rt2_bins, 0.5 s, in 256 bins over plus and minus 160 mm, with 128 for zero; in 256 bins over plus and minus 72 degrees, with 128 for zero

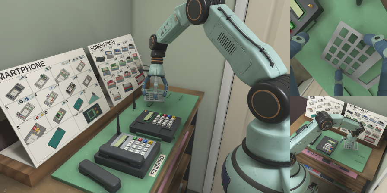R 423 -328 84, -5 29 -96, 28 -91 -29, 106, tips 0 -67 147, 51 29 148, -49 28 148. Base. Camera 150 642 526, 29 -86 -41, -95 -32 2

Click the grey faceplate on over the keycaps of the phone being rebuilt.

0 96 177 138 123 127 173 92 128 128 128 128 128 128 128 128 128 128 128 128
